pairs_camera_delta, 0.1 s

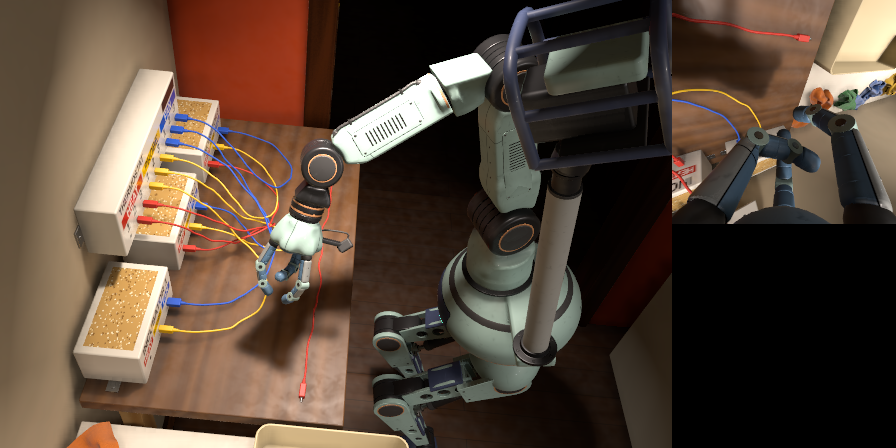R -101 122 1180, -30 90 31, -34 20 -92, 31, tips 0 28 102, 18 10 147, -18 10 147. Base. Camera 1129, 7 -66 -74

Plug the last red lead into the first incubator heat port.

position x=+15 y=+52 z=-3 rotation rx=+0.9 ry=-4.8 rz=-6.4 grip=+1 thumb thumb_x=+0 thumb_y=+0 thumb_z=+0 index index_x=+0 index_y=+0 index_z=+0 middle middle_x=+0 middle_y=+0 middle_z=+0
